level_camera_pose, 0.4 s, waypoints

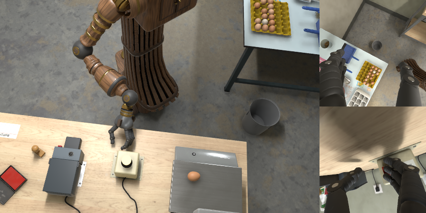R -119 1403 447, -22 59 -78, 89 -21 -40, 52, tips 0 -35 145, 23 34 147, 0 34 147, -23 33 146. L 879 939 1200, 20 90 -39, -95 8 -31, 126, tips 0 76 145, 23 -74 147, 0 -74 147, -23 -74 147. Camera 2321, 5 91 42, 100 -6 0
R470851362478559422589479460052t500500500i500500500m500500500r500500500 L720735550520590461405508469126t500500500i500500500m500500500r500500500

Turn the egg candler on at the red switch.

R471851364478559422589479459052r500503501
